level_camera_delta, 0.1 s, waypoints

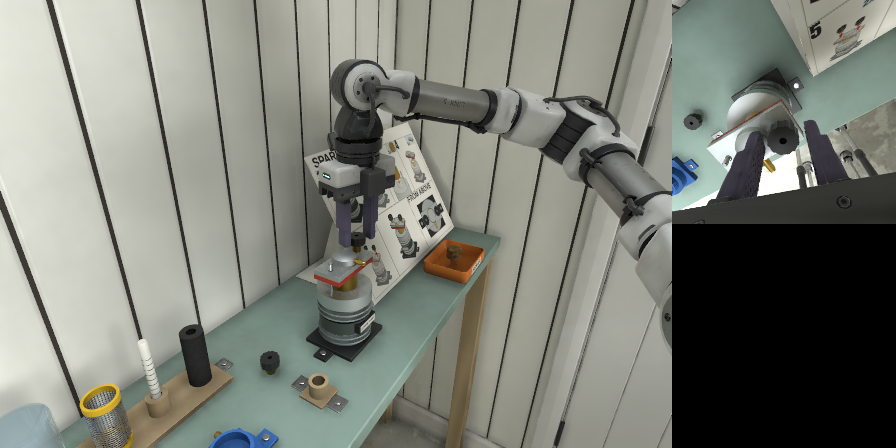R 29 271 570, 0 100 0, 81 0 59, 38. Camera 445, -1 41 91, 100 2 0

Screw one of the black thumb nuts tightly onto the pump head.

R500500499501423500500
